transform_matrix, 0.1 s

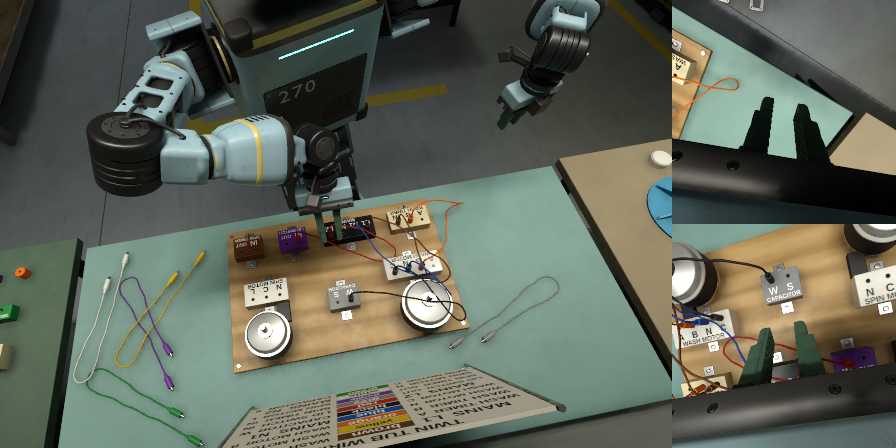R 412 -134 170, 46 -12 -88, -32 -95 -3, 23. L 380 341 233, -15 -1 -99, 1 100 -1, 23. Base. Camera 770 -270 916, -44 18 -88, 46 88 -5
right matrix: 0.831 -0.317 0.457 0.412 -0.294 -0.948 -0.122 -0.134 0.472 -0.032 -0.881 0.170; gripper: 0.023
left matrix: -0.988 0.008 -0.153 0.380 0.009 1.000 -0.006 0.341 0.153 -0.007 -0.988 0.233; gripper: 0.023
base: 0.000 0.000 0.000

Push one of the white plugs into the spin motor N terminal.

right matrix: 0.874 -0.337 0.350 0.386 -0.330 -0.940 -0.084 -0.194 0.358 -0.042 -0.933 0.171
left matrix: -0.988 0.008 -0.152 0.380 0.009 1.000 -0.005 0.340 0.152 -0.006 -0.988 0.234
